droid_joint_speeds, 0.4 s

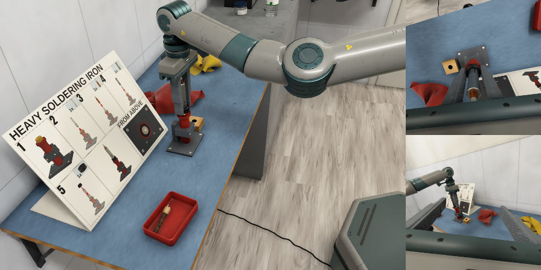R joints 54 45 -65 131 15 -30 -111, 602 -2 331, 60 80 -7, 75 -59 -29, 128. L joints 70 37 -48 51 59 -101 12, 752 481 141, 0 0 -100, -13 99 0, 35. Torso joints 762. Camera 225 1134 721, 45 -63 -64, -83 -55 -4

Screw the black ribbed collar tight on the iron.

[0.00, 0.00, 0.00, 0.00, 0.00, 0.00, 0.00, 0.00, 0.07, 0.03, -0.20, -0.02, 0.15, 0.08, -2.05, 0.81, 0.000]
